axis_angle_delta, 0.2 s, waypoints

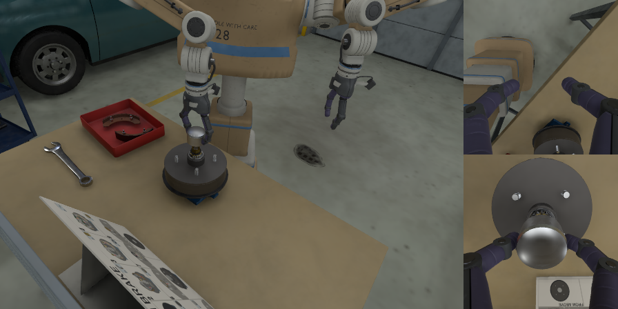R 397 -91 204, -1 0 -100, 63 78 -1, 47, tips 0 -31 145, 0 33 146. L 311 313 256, 1 0 -100, 100 8 1, 50, tips 0 33 146, 0 -33 147. Base. Camera 1095 12 744, -76 1 -65, -6 99 8

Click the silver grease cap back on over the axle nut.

right position: 0.1 0.0 -1.8; rotation: 0.22 -0.90 -0.37 0.8; gripper: 3.3; thumb: 0.0 3.4 -1.4; index: 0.0 -5.1 -2.5
left position: 0.0 -0.1 0.0; rotation: -0.18 -0.98 0.05 0.2; index: 0.0 0.0 0.0
base: 0.0 0.0 0.0
